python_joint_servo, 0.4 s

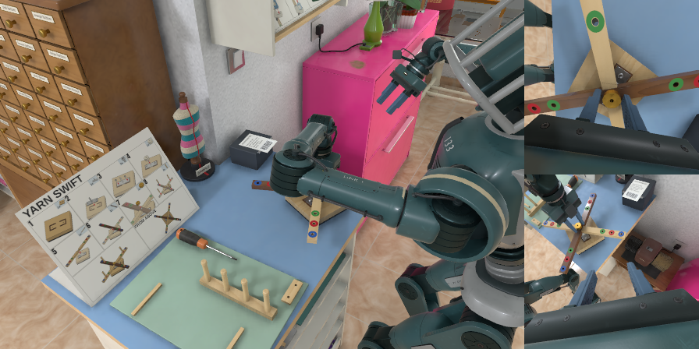R joints 63 85 -49 127 -75 64 -13, 401 -247 238, 38 52 -77, 81 -59 0, 55. L joints 96 19 -106 93 -84 76 167, 454 38 85, 0 0 -100, 100 8 0, 37. Torso joints 361. Base. Camera -50 834 909, 52 -57 -64, -77 -64 -6
right.servo_j([1.099, 1.485, -0.851, 2.224, -1.305, 1.109, -0.220])
right.gripper.move(0.055)
left.servo_j([1.679, 0.327, -1.846, 1.618, -1.472, 1.328, 2.919])
left.gripper.move(0.037)
torso.move(0.361)
base.move(0.000, 0.000, 0.000)

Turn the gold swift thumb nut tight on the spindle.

left.servo_j([1.657, 0.330, -1.817, 1.617, -1.495, 1.354, 2.139])
left.gripper.move(0.016)
